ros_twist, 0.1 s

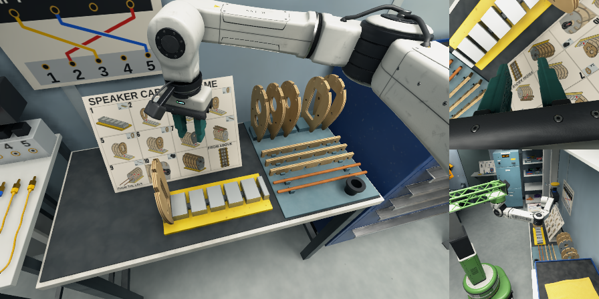R 814 -55 253, 0 1 -100, 88 48 1, 36. Base. Head -44 50. Camera 498 142 627, 46 -45 -77, -69 -72 0

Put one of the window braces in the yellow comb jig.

twist: {linear: {x: -0.060, y: -0.225, z: -0.006}, angular: {x: 0.05, y: 0.00, z: -1.27}}
gripper: {position: 0.036}
cmd_vel: {linear: {x: 0.000, y: 0.000}, angular: {z: 0.00}}
head: {pan: 0.00, tilt: 0.00}
